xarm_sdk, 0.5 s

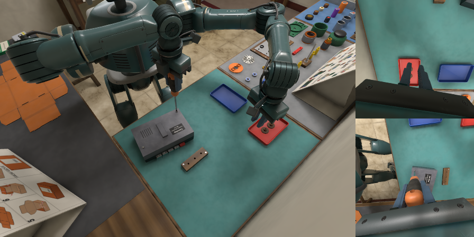R 326 63 212, -1 1 -100, 91 42 0, 31. L 512 285 111, 0 0 -100, -100 -9 0, 18. Base. Camera 756 -77 676, -53 18 -83, 39 92 -5
right.set_servo_cartesian([326.4, 63.3, 211.8, -179.7, -0.6, 114.7])
right.set_gripper_position(243)
left.set_servo_cartesian([512.0, 284.6, 110.6, 179.8, 0.0, -84.8])
left.set_gripper_position(138)
base.move(0.0, 0.0, 0.0)

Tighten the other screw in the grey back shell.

right.set_servo_cartesian([323.6, 63.7, 209.8, -179.2, -0.4, 49.0])
right.set_gripper_position(4)
left.set_servo_cartesian([511.9, 284.8, 110.6, 179.8, 0.0, -84.8])
base.move(-0.2, 0.0, 0.0)
